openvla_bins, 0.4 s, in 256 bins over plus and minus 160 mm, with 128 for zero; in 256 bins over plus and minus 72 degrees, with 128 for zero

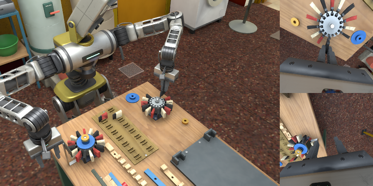R -321 236 957, -2 74 67, -78 40 -47, 50. L 124 -24 1356, -2 74 67, -84 -38 39, 8. Base. Camera 1010, 2 -74 -67

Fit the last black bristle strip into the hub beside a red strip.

128 128 128 128 128 128 117 127 141 139 128 128 128 1 128 128 128
